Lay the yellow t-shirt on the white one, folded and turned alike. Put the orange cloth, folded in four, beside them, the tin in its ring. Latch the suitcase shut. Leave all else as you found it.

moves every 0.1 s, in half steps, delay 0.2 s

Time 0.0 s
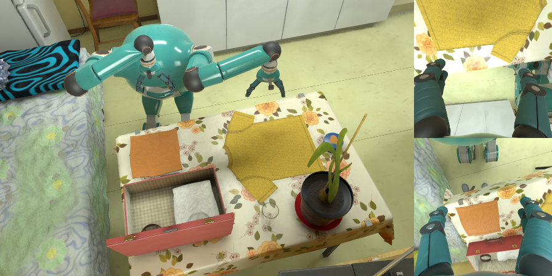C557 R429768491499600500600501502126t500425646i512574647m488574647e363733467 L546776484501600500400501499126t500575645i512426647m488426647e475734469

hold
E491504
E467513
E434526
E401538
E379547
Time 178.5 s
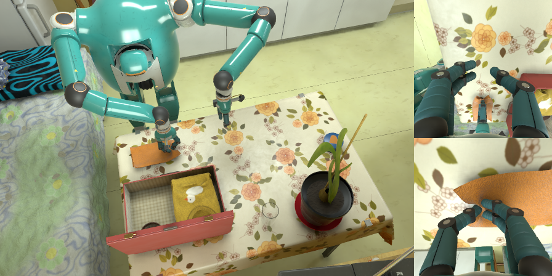C557 R440813445505600501402505481000t500489645i512505646m488505645e370722444 L501786459500600500519500402024t500521646i512480647m488480647e542709520

R484480497503500486500
R482480497503500486500
R478482496505500487500
R476482496505500487500 L500500500
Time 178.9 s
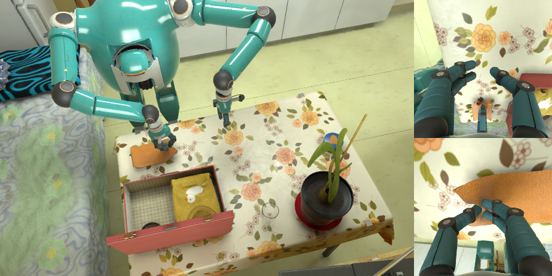C557 R437808444515599502403515481000t500489645i512505646m488505645e360718442 L501786459500600500519500402024t500521646i512480647m488480647e542709520

R474484495503500486500
R474486495503500486500
R472488495505500487500
R471490492503500486500
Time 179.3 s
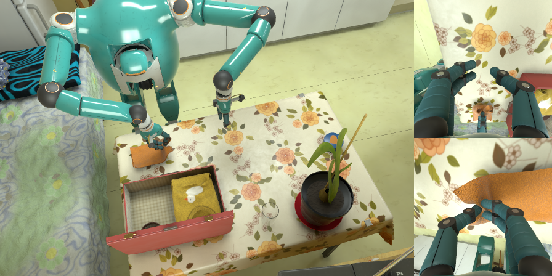C557 R432804443525597505405526482000t500489645i512505646m488505645e348717441 L501786459500600500519500402024t500521646i512480647m488480647e542709520

R471492494502500488500
R471494494502500488500
R471496492503500486500
R472498495503498486500
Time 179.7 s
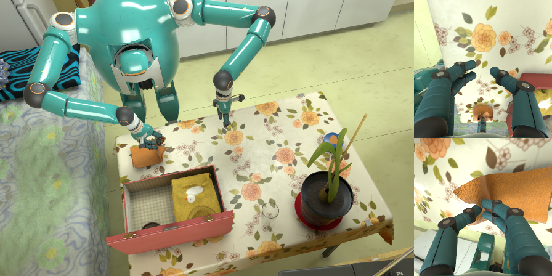C557 R426802442535594506408535483000t500489645i512504646m488505645e337717442 L501786459500600500519500402024t500521646i512480647m488480647e542709520

R482500497
R494500499502500498500
hold
Ri500479488
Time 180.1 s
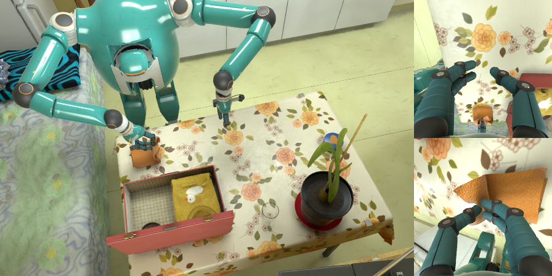C557 R422801441542591508411542483000t500489645i512504646m488505645e330718443 L501786459500600500519500402024t500521646i512480647m488480647e542709520

R498502500
R488502498501500494500
R476504496502500488500
R472506495503500486500
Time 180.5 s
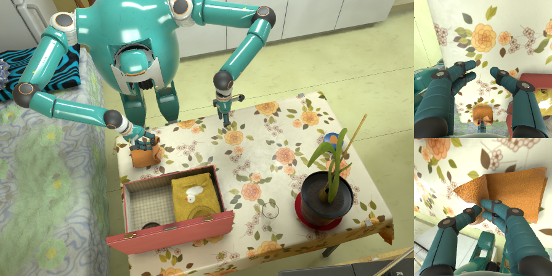C557 R422801441542590509411543483000t500489645i512504646m488505645e328719443 L501786459500600500519500402024t500521646i512480647m488480647e542709520

R474508495503500486500
R476510496503500486500
R478512496503500486500
R478514496503500486500
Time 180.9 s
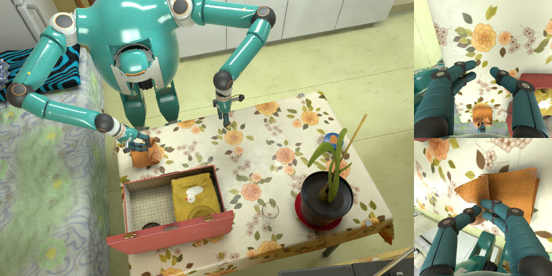C557 R416802440551585510416552484000t500489645i512504645m488505645e319722447 L501786459500600500519500402024t500521646i512480647m488480647e542709520

R480514496503500486500
R484516497502500490500
R486518497501500494500m500481490
R488520498
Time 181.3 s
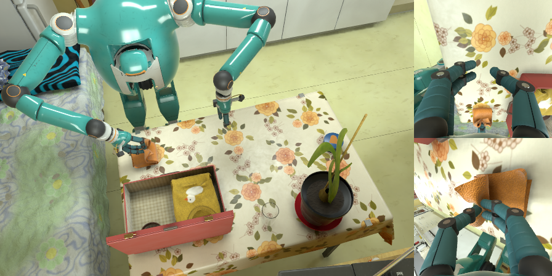C557 R412805440559580511422560485000t500489645i512504645m488505645e312727450 L501786459500600500519500402024t500521646i512480647m488480647e542709520

R492522499
R496522501
R498520500e505506497
R498512500e505500497
